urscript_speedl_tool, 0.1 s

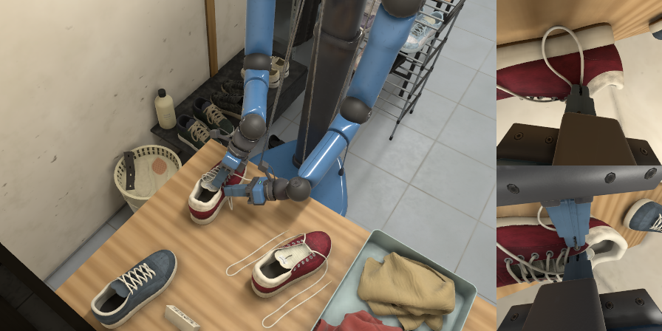R -76 1124 752, -48 81 -33, -20 -47 -86, 2. L -41 1141 732, -94 30 16, -29 -47 -83, 2. Base. Camera 2039, 1 81 59, 100 -2 0

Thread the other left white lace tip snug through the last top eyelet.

speedl(in_tool([0.000, 0.000, 0.000, 0.00, 0.00, 0.00]), a=5) # right
rq_move(255) # right
speedl(in_tool([-0.005, 0.005, -0.002, 0.00, 0.00, 0.00]), a=5) # left
rq_move(219) # left
set_base([0.000, 0.000, 0.00])
